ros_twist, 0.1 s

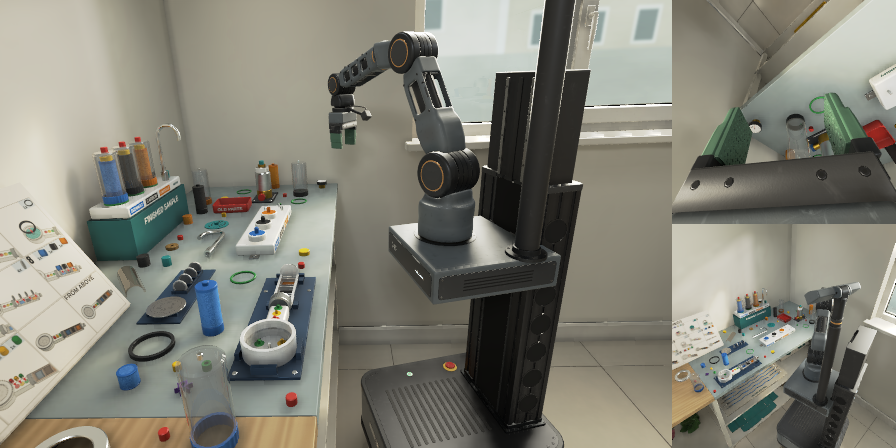R 224 -439 209, 0 0 -100, 70 71 0, 77. Base. Camera 529 909 427, -18 -92 -35, -98 21 -4

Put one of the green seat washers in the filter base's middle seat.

twist: {linear: {x: 0.183, y: -0.065, z: -0.186}, angular: {x: 0.02, y: 0.02, z: -1.05}}
gripper: {position: 0.077}
cmd_vel: {linear: {x: 0.000, y: 0.000}, angular: {z: 0.00}}
